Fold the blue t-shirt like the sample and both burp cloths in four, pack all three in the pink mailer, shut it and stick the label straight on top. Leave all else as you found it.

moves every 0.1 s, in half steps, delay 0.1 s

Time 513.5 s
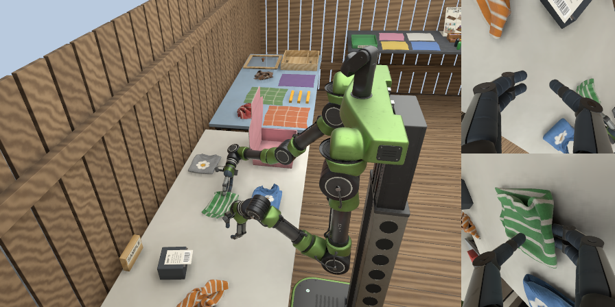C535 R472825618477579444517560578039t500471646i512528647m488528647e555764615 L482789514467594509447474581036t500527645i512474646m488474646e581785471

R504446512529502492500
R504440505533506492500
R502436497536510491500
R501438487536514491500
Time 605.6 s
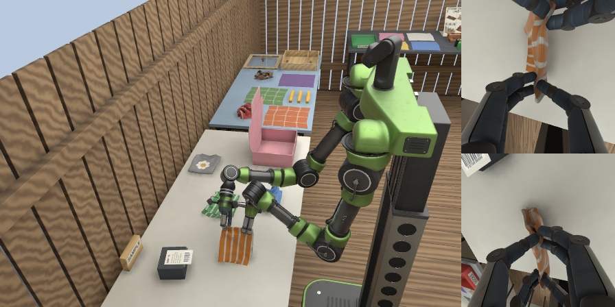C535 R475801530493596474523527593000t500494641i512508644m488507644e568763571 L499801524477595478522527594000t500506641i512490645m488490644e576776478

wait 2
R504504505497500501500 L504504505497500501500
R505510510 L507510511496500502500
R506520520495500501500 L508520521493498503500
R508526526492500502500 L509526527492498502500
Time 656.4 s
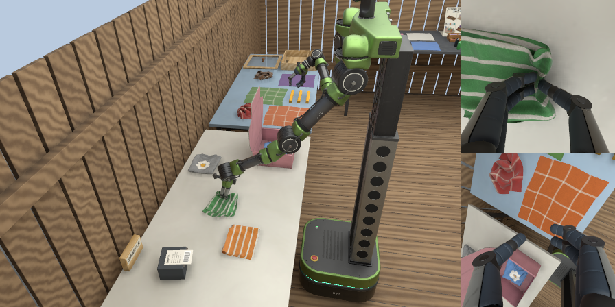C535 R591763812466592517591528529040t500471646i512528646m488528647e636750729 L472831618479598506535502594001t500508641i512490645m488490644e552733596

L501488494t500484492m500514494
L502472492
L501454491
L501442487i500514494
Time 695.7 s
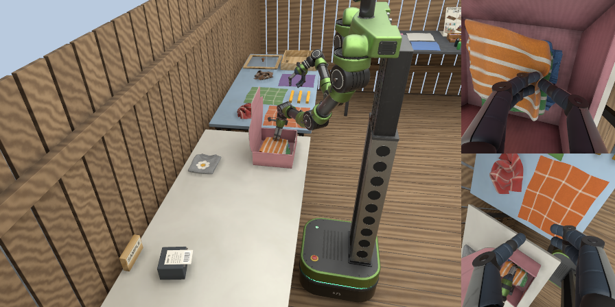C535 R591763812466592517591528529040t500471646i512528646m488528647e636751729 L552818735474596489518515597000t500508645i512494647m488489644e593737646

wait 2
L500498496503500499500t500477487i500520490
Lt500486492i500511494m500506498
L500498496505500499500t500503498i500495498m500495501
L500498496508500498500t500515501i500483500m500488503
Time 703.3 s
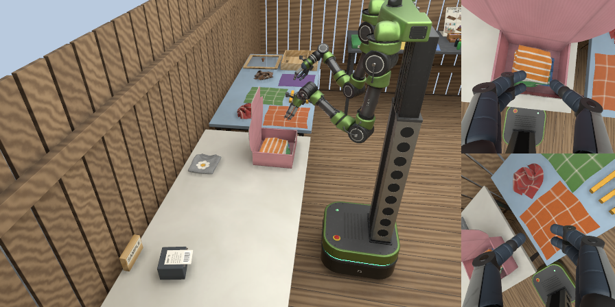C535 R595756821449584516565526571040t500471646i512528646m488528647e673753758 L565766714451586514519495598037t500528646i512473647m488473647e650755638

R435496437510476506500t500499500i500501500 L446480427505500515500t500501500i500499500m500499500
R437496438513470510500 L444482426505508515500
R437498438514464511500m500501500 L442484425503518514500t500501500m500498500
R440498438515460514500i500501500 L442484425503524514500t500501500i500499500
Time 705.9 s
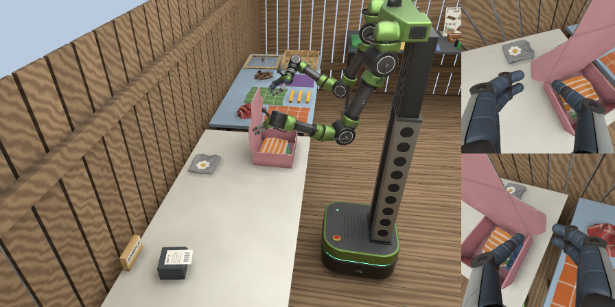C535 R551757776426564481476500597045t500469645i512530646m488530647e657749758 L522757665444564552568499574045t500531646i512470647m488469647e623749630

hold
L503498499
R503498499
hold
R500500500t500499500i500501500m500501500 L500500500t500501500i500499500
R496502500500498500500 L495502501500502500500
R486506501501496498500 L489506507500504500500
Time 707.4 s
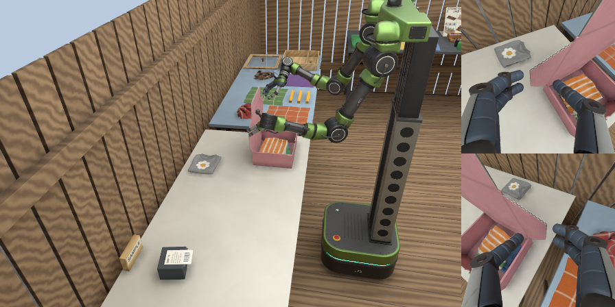C535 R542763775430567474465500594047t500467645i512532646m488532647e647745762 L515763670451566557576499565047t500533646i512469647m488469647e613745631

R475520492500492500500t500501500i500499500m500499500 L481518519498508499500t500499500i500501500
R476520490500494500500t500502500m500498500 L485520521498508499500t500497500i500502500m500502500
R474520489500494500500t500506499i500496499m500495499 L487518522500508500500t500494498i500504499m500505499
R475520487500494500500t500502500i500499500m500498500 L488520523t500498499i500502499m500501500
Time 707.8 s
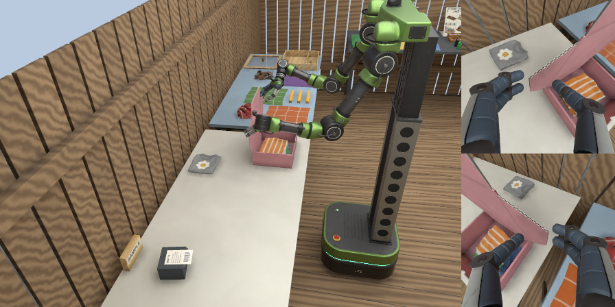C535 R537766773432567471461500592043t500470645i512530646m488530647e643743763 L512766674455567559579499561042t500530645i512470646m488471646e609742632

R476522485500492500500t500507498i500494499m500494499 L485520524500506500500t500494498i500505499m500504499
R481520486t500501500i500500501m500499500 L488520523500506500500t500500501i500501500m500500501
R484516488500494500500t500499500i500500501m500501500 L492516521t500497500i500502500m500503500
R489510491t500497501 L496512514500504500500t500503501i500499501m500499501
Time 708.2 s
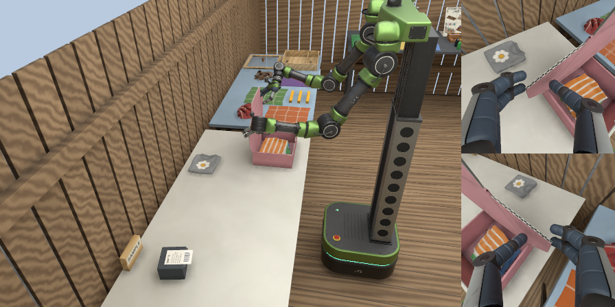C535 R533770771433567468457500590037t500473645i512528647m488527646e639741764 L509770678457567561581499559037t500527645i512473646m488473646e606740633

hold
hold
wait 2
Rt500505500i500494499m500496500 Lt500496500i500505500m500505500
hold
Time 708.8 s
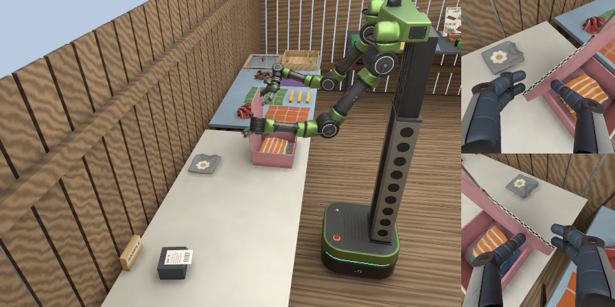C535 R532770770433567468457500590040t500471645i512529647m488528646e638740764 L509771679457567561582499558040t500529645i512472647m488472647e605740634

Ri500495500m500496500 Lt500496500
Ri500498500m500499500 Lt500497499i500503499m500503499
Rt500506498i500496499m500496499 Lt500499500i500501500m500501500
Rt500509498i500494499m500494499
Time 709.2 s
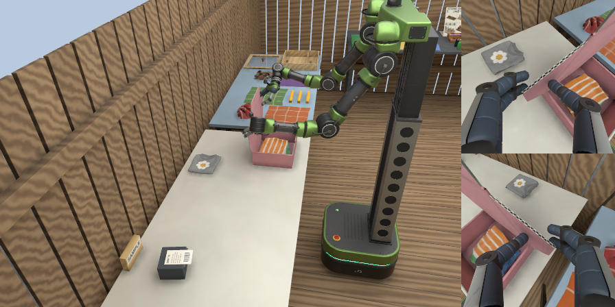C535 R532771771433567468457500590029t500477645i512522646m488524646e638740764 L509771679457567561582499558029t500524645i512478646m488477646e605740634

Rt500506498i500495499m500495499 Lt500497501i500503500m500503500
Rt500504499m500496499 Lt500499500i500501500m500501500
Rt500499500i500501500m500501500 Lt500496499i500504499m500504499
Rt500502500i500498500m500498500 Lt500499500i500501500m500501500
Rt500501500i500499500m500499500 Lt500496499i500503499m500503499
Rt500500501i500500501m500500501 Lt500501500i500499500m500500501
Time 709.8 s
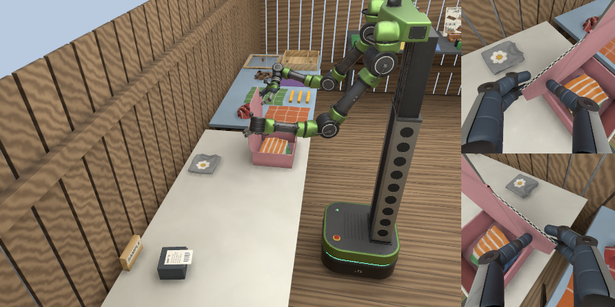C535 R532771771433567468457500590018t500483644i512517645m488519645e638740764 L509771679457567561582499558022t500520645i512481646m488481646e605740634

R505498499i500500501m500500501 L504498498t500497500i500502500m500503500
R508498498m500499500 L508498498t500501501i500499501m500499501
R514500497t500501500i500498500m500498500 L512498496t500497500i500502500m500502499
R516498496t500502500 L518498494t500498500i500502500m500503500
R519498495m500498500 L520498494t500496500i500504500m500505500
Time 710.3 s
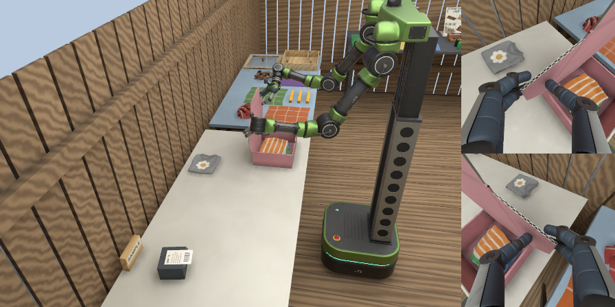C535 R533771770433567468457500590018t500482644i512517646m488519646e640741764 L510771678457567561582499558021t500519645i512481646m488482646e606741634

R522498495t500502500i500498500m500497500 L522498495t500496500i500504500m500499500
R524498491t500503499i500498499m500497499 L524498496t500501501i500504501
R525498490m500496499 L527498498t500502500i500504500
R524498487t500502500 L529498499i500505500
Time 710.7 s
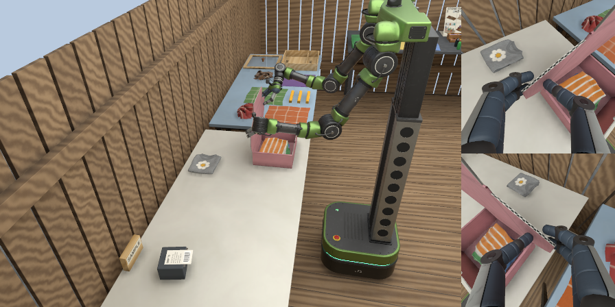C535 R537771769433567468457500590015t500484644i512515646m488518646e643743762 L513771678457567561582499558017t500517646i512486647m488481647e609743633

R525498485 L529498499t500497499i500501499m500503499
R525498482t500502500i500499500m500496499 L531498500t500493498i500502499m500506499
R525498482t500503499m500495499 L529498502t500490497i500504498m500508498
R523498481t500504499i500498500 L527498505t500495499i500502499m500505499
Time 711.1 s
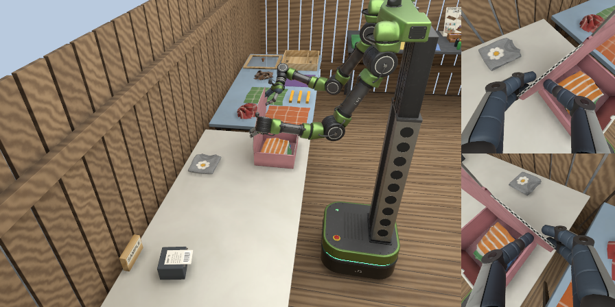C535 R540771767433567468457500590014t500485645i512514645m488518646e646745760 L518770678457567561581499558012t500515644i512489646m488482647e614745633

R520498482i500498499m500494498 L525498506t500497499m500506498
R515498483t500503499i500497500m500493498 L522498506i500501500m500507498
R511500486i500498499m500492497 L519498507t500498499i500502499m500508497
R506498490t500502499i500497499m500490497 L513498506
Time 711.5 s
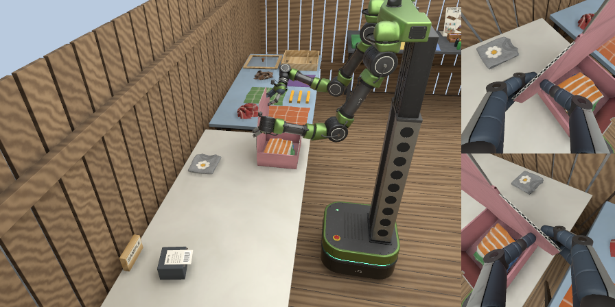C535 R543770765433567468457500590009t500489643i512512645m488518646e649747758 L521770678457567561582499558007t500511643i512491645m488482647e617746634

Lt500498500i500502499m500509497
Rt500501500i500498500
Li500501500
Lm500510497
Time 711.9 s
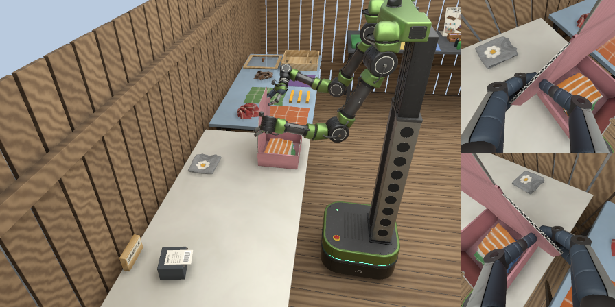C535 R544770764433567468457500590006t500489643i512509644m488517646e649747758 L522770679457567561582499558005t500509643i512493644m488482646e617747634

Rt500501500m500490497
Rm500492498 Lm500508498
R503500502500502500500m500497499 L502500497500498500500m500502499
R505500508500504500500t500499500i500501500m500501500 L500500493500496500500t500501500i500499500m500499500
R504500505500508500500t500498500i500502500m500502500 L500500496500490500500t500502500i500498500m500498500
R501498498500514500500t500500499i500501500m500500499 L502498501500486500500t500501500i500499500m500500499
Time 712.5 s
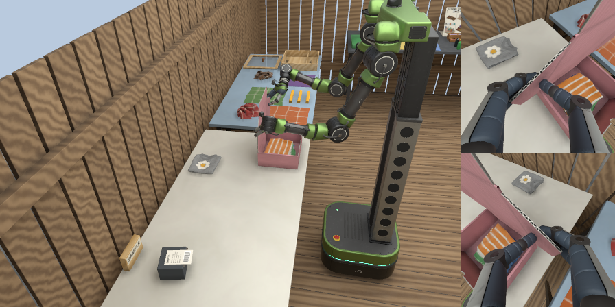C535 R544771765433567469458500591009t500488643i512509644m488518647e650747758 L522770678456567560581499559008t500511643i512492644m488481647e618747634

R499498495500516500500t500499500i500502500m500500499 L501498505500484500500t500501500i500498500m500499500
R496498491500518500500t500496500i500504500m500503499 L501498510500484500500t500504500i500496500m500497500
R496498491500516500500t500488502i500511502m500507500 L501498510502484501500t500512501i500487501m500492499
R496498491500516500500i500509502m500504500 L501498510502484501500t500511502i500490502m500495500
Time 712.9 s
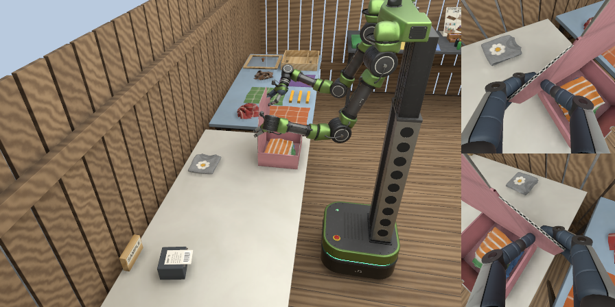C535 R543771764430567475467500594018t500483644i512514645m488523646e653748756 L522770679451567556575499566017t500516643i512487644m488476647e621748634

R495498492499514502500t500488502i500511502m500508500 L501498510500484500500t500516502i500487502m500491500
R497498493499514502500t500494501i500508501 L500498507500486500500t500509501i500491501m500493500
R496500495500514500500t500494500i500509500m500509499 L500498507499486502500t500507501i500491501m500491500
R498500496500516500500t500496500m500503500 L500498504499484502500t500504500i500492500m500492499
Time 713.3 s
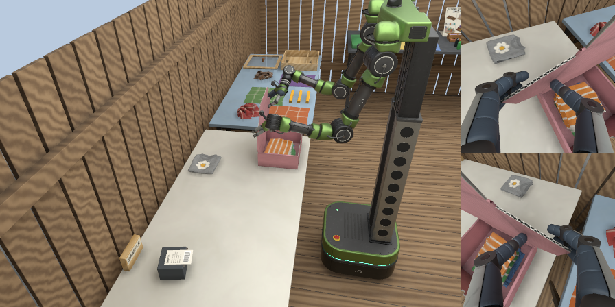C535 R542771763428567481474500597039t500473645i512525647m488531646e655749754 L521770681447567552569499572042t500529645i512475646m488466647e624749635

R498498496500516500500t500494500i500507500m500503500 L500498504500484500500t500504500i500494500m500496500
R499498497500518500500t500494500i500506500 L501498503500482500500t500505500i500494500m500498500
R499498497500518500500t500494500i500505500m500502500 L502498501500482500500i500495500
R501498498500520500500t500494500i500505500m500502500 L503500499500480500500t500505500i500494500m500498500
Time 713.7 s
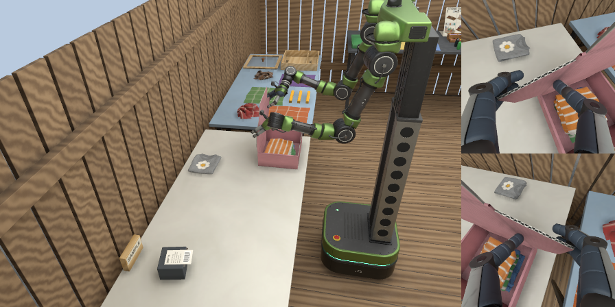C535 R542771763427567488484500599050t500467645i512532646m488535646e657750752 L521770681442567546562499579053t500535646i512467646m488461646e627750635

R502498497500524500500t500494500i500505500m500504500 L504498500500476500500t500504500m500498500
R504498493501530503500t500494500i500503500m500503500 L507498504500468500500i500498500
R508498491502536501500t500494501 L511498505500462500500t500502500
R513498489502540501500t500497501 L515500502500460500500t500499500i500501500
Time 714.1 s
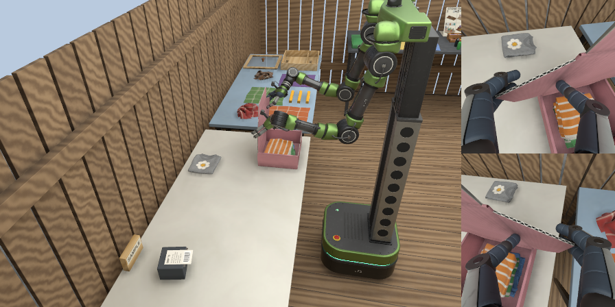C535 R542771762426567500500500600060t500461645i512536646m488539646e662752749 L521770681436567536548499588060t500538645i512464646m488458646e633752636

R515498490500542500500t500503500i500498500m500497500 L518500501501458503500t500493499i500505500m500506500
R515498490499544502500t500511498i500493499m500492499 L518498501501456503500t500487498i500509499m500511500
R513498489499544502500t500517497i500489498m500487498 L517498503499456502500t500483497i500512498m500514499
R512498488499542502500t500516497i500489498m500486498 L517498503500458500500t500491498i500507499m500509499
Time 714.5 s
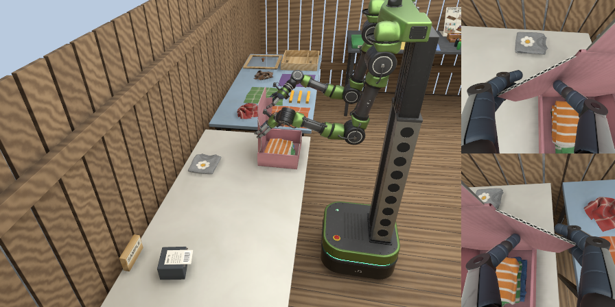C535 R544771761428567515521500598053t500465645i512532646m488538646e667753746 L523770681429567522529500596048t500530644i512469646m488462646e639753636

R510498492500530500500t500510499m500488499 L512498503500470500500t500494499i500506499m500509499
R506498494t500504500i500496501 Lt500498501i500503501
Rt500501501i500499501m500493500 Lt500500501i500501501m500505500
Rt500499501m500495500 Lt500502501i500499501m500503500
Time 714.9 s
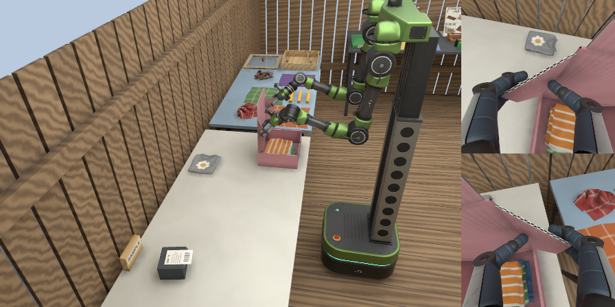C535 R545771761431567526536500593035t500475644i512524645m488531646e671754743 L525770681427567510513500599036t500524644i512475646m488467646e644754636

Rt500498501i500502501m500496500 Lt500503501i500498500m500501500
Rm500497500 Lt500503501
Rt500497501i500502501 Lt500507501i500494501m500502501
Ri500502500m500497500 Lt500511501i500489501m500498501
Rm500497500 Li500491501m500498501
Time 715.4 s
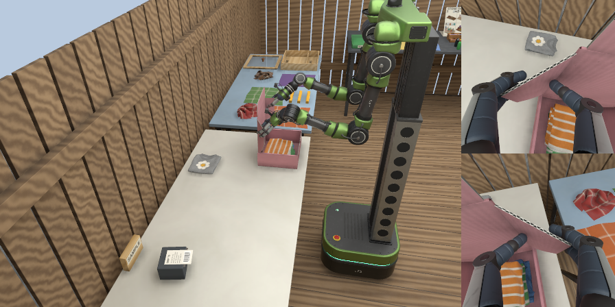C535 R545771761431567527536500593039t500473645i512526646m488532647e672754743 L525770681427567510513500599044t500530645i512471646m488465647e644754636

Rt500498500 Lm500499500
Rm500497500 Li500498500
hold
R502498497500506500500i500501500 L502500501500494500500t500499500i500501500m500503500
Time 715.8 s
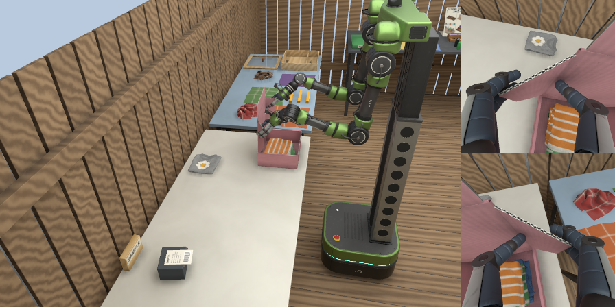C535 R545771761431567527536500593042t500471645i512527646m488533647e672754743 L525770681427567510513500599056t500536646i512464647m488462647e644754636

R500500493500520500500t500497501i500504501m500499500 L504500505500480500500m500504500
R502500489500532500500t500495501i500507501m500501500 L506500509500468500500
R504500486500540500500t500494500i500507500m500502499 L511500509500460500500m500505499
R507498485502540501500t500495500 L511498509500458500500
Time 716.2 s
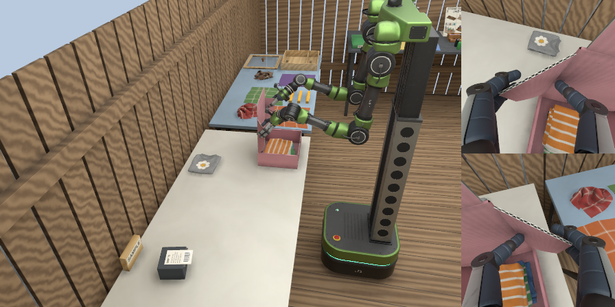C535 R545771760435567534546500589049t500467646i512532647m488535647e672754742 L525771682426568502502500600055t500536646i512465647m488462647e646754637

R507498485502540501500 L512498507500460500500m500505499
R508498484499536502500t500498500i500501500m500498500 L513498510502464501500t500498500i500502500m500502500
R507498481499530502500i500499500 L515498514501470503500t500494499i500505499m500504500
R507498476499522502500t500502500 L518498516501478503500t500490498i500508498m500507499
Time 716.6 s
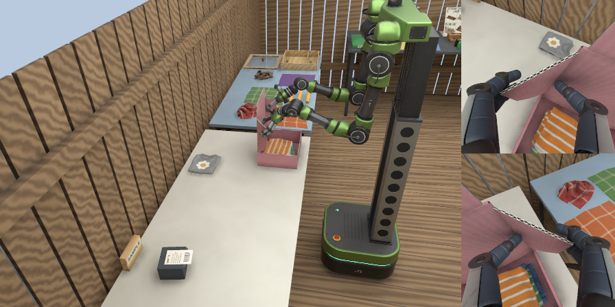C535 R546771758443567548564500577053t500465645i512535646m488536646e673754741 L527771683428568486481500598052t500534646i512466647m488464646e647754638

R509498473t500509498i500494499m500493499 L522498518t500486496i500511497m500511498
R510498471500504500500t500515497i500489498m500488498 L523496521500496500500t500492498i500507499m500509499
R510498468500496500500t500515496i500488498m500486498 L524498522500504500500t500505502i500498501m500504501
R510500468500490500500t500510498i500491499m500488498 L523498523500510500500t500505503i500497502m500499501
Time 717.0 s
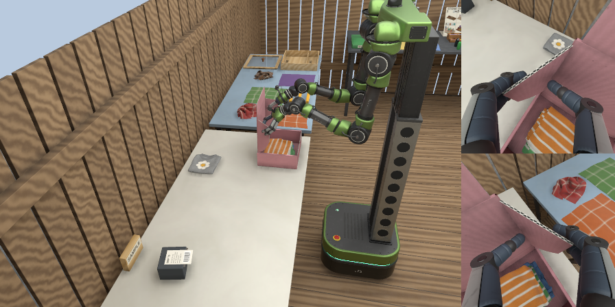C535 R547770754446567551569500572037t500476643i512527645m488532646e674754740 L530770686428567481474499597033t500522643i512475645m488470646e648754638

R510500468500484500500t500506499i500494499m500489498 L524500522500516500500t500500501i500500501m500502500
R510500471500480500500t500501500i500498500m500493499 L523500521500520500500t500492498i500505499m500507498
R508498475500478500500i500499500 L521498515500522500500t500487496i500510497m500512497
R508496479500476500500t500503500i500496500m500491499 L519498514500524500500t500491497i500507498m500511498
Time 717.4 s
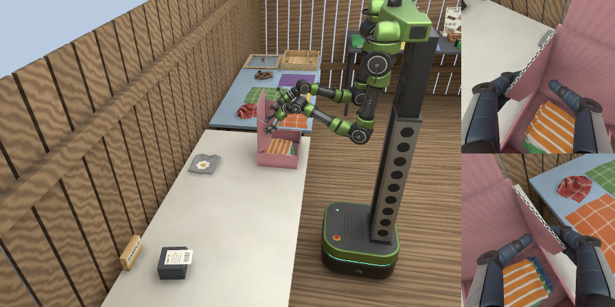C535 R549771749442567546562500578023t500483642i512520644m488526646e676755740 L533771690427567488483500599033t500522644i512476646m488469646e650755637

R508498479500476500500t500507499i500493499m500488498 L518498513500524500500t500493498i500507499m500510498
R508498479500476500500t500505499i500495499m500491498 L518498513500524500500t500499500i500503500m500505499
R507498481500478500500t500504499i500495499m500492498 L516496512502522501500t500498500i500505499m500505499
R506496483499480502500t500500501i500498500m500496499 L515496514502518501500t500501500i500502499m500502499
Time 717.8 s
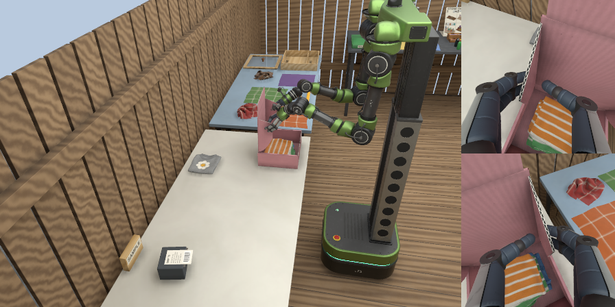C535 R550771746436567538551500586013t500488641i512517644m488519645e678755740 L536771692426567498497500600020t500515642i512479645m488476645e652755636

R505496484499484502500t500501500i500496499m500496499 L513496513500516500500t500499499i500505498m500503499
R505498484500488500500t500502500m500496499 L513498510500514500500t500498499m500503499
R504498486500490500500t500507498i500490497m500492498 L511498509500510500500t500493499i500512498m500508499
R503500488 L509498508500506500500i500512497
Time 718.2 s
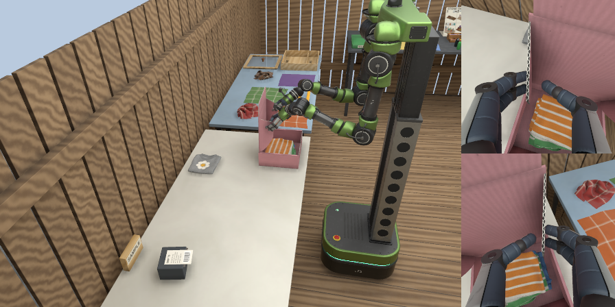C535 R550770743433567532543500590010t500489641i512518645m488516644e679755740 L538770694426567505506499600018t500513641i512478645m488479644e652755635

R502500492500496500500t500504499i500490498 Lt500494499i500512497m500507499
R503500495t500487505i500502502m500506503 L505498503500502500500t500495499i500512497m500506499
Rt500484506i500503502m500508504 Lt500497500
Rt500487505 Lt500513505i500499501m500496503
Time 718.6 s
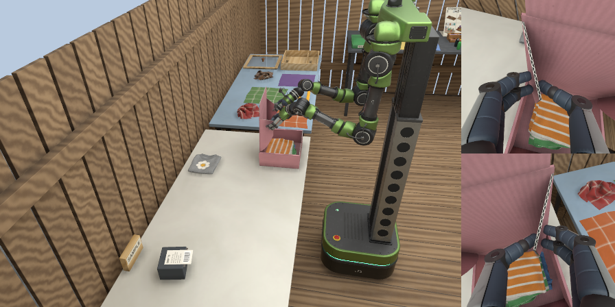C535 R550770742432567531541500591011t500488643i512518646m488514645e679755740 L538770695426567506508499600003t500506640i512483645m488487643e652755635

Rt500496501m500503501 L502500501t500516506i500498501
Rt500501500i500498500 Li500498501
Ri500497500 Lt500505502
Rm500499500 Lt500499500i500503500
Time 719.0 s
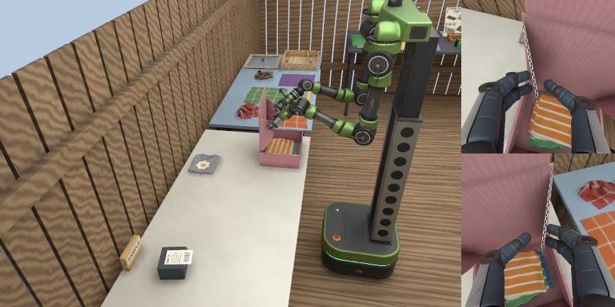C535 R550770742432567531541500591023t500480646i512521648m488519647e679755740 L538770695426567506508499600023t500520646i512479647m488483646e652755635

Ri500495499 Lt500499500m500499501
Li500504500
Ri500494498 L500500500i500505499
R496498500 L497500501i500506499
R490498501i500494498 L491500504i500506498m500501499
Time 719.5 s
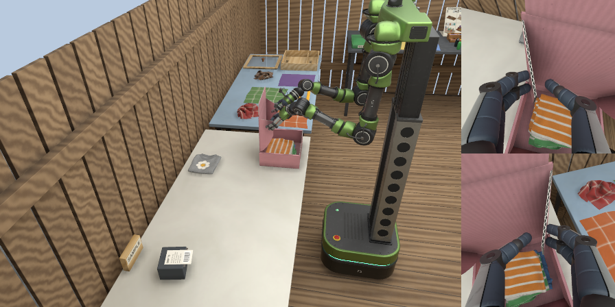C535 R550771742432567531541500591021t500481646i512520647m488518647e679755740 L538770695426567506508499600022t500520646i512479648m488481647e652755635

R484498504i500494498 L482500506i500507498
R478498505i500493498 L477500507
R473498507 L471498508
R470500507 L471500508i500506498
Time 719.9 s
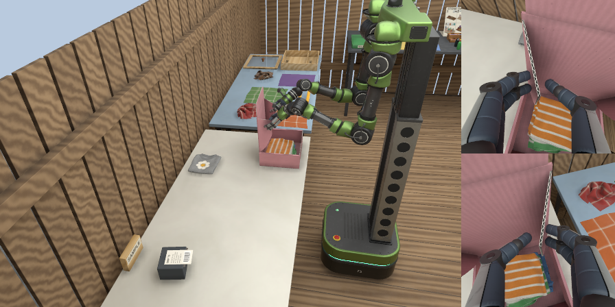C535 R547770743432567531541500591020t500481646i512519647m488518647e675755741 L535770696426567506508499600021t500520646i512481647m488482646e649755637

R473500507i500494498 L474500508i500506498
R480500506t500497500i500497498m500502500 L480500506t500502499i500503498m500497500
R490500505 L487500502t500502500
R497498505t500495500i500502499m500505500 L495498497t500504500i500499499m500495500
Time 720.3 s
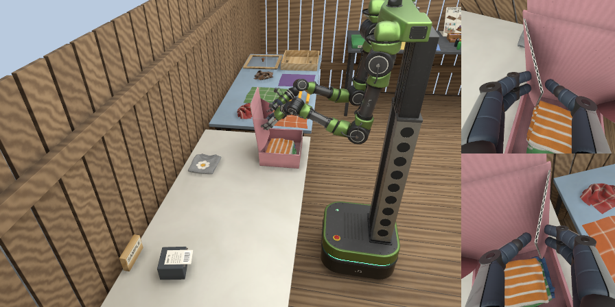C535 R543771744432567531541500591022t500479646i512517646m488519647e672754741 L531770697426567506508499600023t500521645i512482646m488481646e646754638

R502498508t500497500i500503500 L497498493i500499500
R504500509t500496500i500505500m500505500 L498498492t500505500i500496500m500495500
R504500509t500497500i500504500 L499500490i500496500
R504500509t500495500i500506500m500505500 L499500490t500505500i500494500m500495500
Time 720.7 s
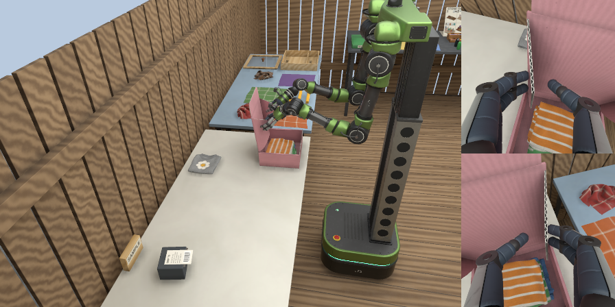C535 R543770745432567531541500591033t500475646i512524646m488525647e672754741 L530770696426567506508499600033t500526646i512476646m488476646e646754638

R504500509i500505501 L497500489i500495500
R504498509t500495500i500507501m500505500 L497498489t500505500i500494500m500495500
R505498508i500504500m500504499 L499498490m500496500
R505498508t500495500i500504500m500506499 L500498493t500505500i500495500m500495500
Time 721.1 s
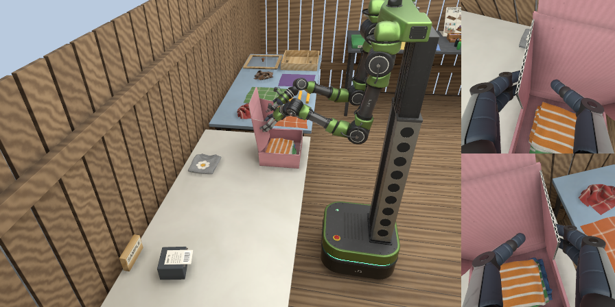C535 R543771747432567531541500591045t500469646i512531647m488531647e672754741 L530770694426567506508499600045t500531646i512469646m488469646e646754638

R503498507 L501498494i500497500m500496500
L500498496
hold
Rm500499500 Lm500501500
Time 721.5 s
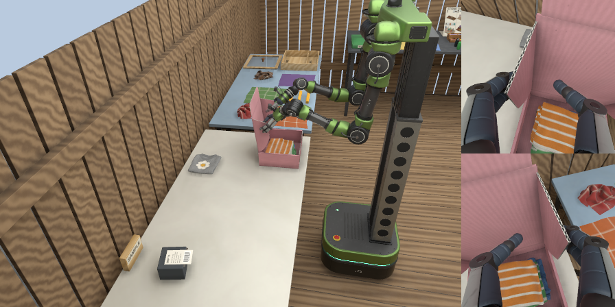C535 R543771748432567531541500591051t500466646i512533646m488536646e672754741 L529770693426567506508499600052t500534646i512467646m488464647e646754638

R503498499m500498500 Lm500502500
Rm500497500
Rm500496500 Lm500503500
Rt500502500i500499500m500499500 Lt500498500i500501501m500501500
R504498500501498498500t500503500i500498500m500498500 L504498498498502499500t500497500m500502500
R506498501504496498500t500509498i500494499m500494499 L505498496496504500500t500492498i500505499m500506499
R506496501504494498500t500512497i500491499m500491499 L504498493496506500500t500489497i500508498m500510498
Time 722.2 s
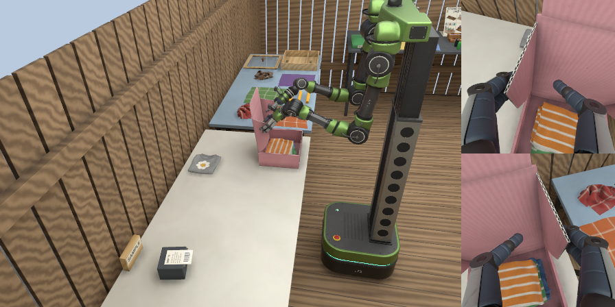C535 R544771748432567530541500591048t500468646i512532646m488535647e672754741 L530770693426567506508500600049t500532646i512467647m488464647e646754638

R508498502503494499500t500513496i500490498m500489498 L504498493497506501500t500487496i500510498m500512498
R508498502501494503500t500507498i500493499m500493499 L506498494501506503500t500493498i500507499m500508499
R511500502501494503500t500504499i500495499m500495499 L509498494502506504500t500496499i500505499m500506499
R511500502500494504500t500499500i500498499m500498499 L510500495502506504500t500500501i500502499m500502499
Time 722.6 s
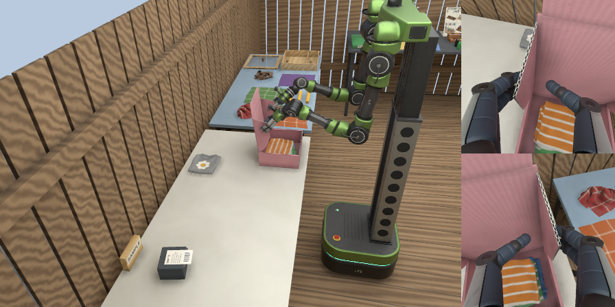C535 R544771749431567529537498593027t500481642i512524645m488526645e673754741 L530770692426567508512501599028t500520642i512476645m488474645e647754637

R513500501501492505500t500501500i500497499m500498500 L511500493501506505500t500499500i500502499m500503499
R513500501501492505500t500499500i500499499m500499500 L511502493501508505500t500501500i500501500m500501500
R514500499501492505500t500501500i500498499m500499500 L511502493501508505500t500499500m500502500
R514502499500494507500t500499501i500499500m500500499 L512502491503506507500t500501500m500501500
